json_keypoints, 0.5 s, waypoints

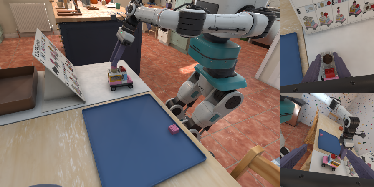R 426 -212 1033, 2 95 -31, 91 11 40, 128. L 608 23 890, 44 6 -90, 14 -99 0, 39. Camera 642 804 1233, -19 -80 -57, -98 20 5
{"right": {"points": [423.5, -325.9, 1070.6, 359.2, -220.1, 1003.2, 493.8, -203.9, 1062.7]}, "left": {"points": [555.2, 15.9, 998.1, 611.8, -6.3, 890.4, 603.6, 52.6, 890.4]}}

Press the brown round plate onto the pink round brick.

{"right": {"points": [423.7, -325.9, 1070.4, 359.3, -220.2, 1003.0, 493.8, -203.9, 1062.5]}, "left": {"points": [517.1, 31.9, 1044.3, 573.6, 9.7, 936.6, 565.3, 68.6, 936.5]}}
